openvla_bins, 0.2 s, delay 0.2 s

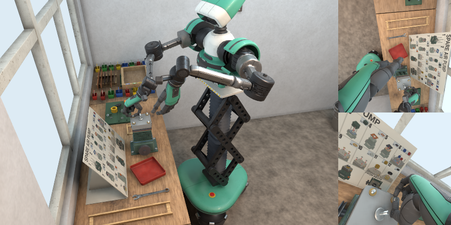R -194 24 1520, 4 83 56, -100 1 5, 2, tips 13 34 107, 19 58 109, 7 45 62, -10 43 56, -22 42 51. L -54 -61 1177, -62 0 78, -27 -94 -22, 10, tips 69 -88 87, 29 -109 120, 5 -116 127, -18 -110 121, -41 -93 104. Base. Camera 1057, -4 -83 -56

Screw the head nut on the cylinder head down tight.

128 128 127 126 94 106 11 126 122 130 127 134 130 128 128 128 128 128 128 128 128 128 128 128 128 128 128 128 26 128 128 128 128 128 128 128 128 128 128 128 128 128 128 128 128 128 128
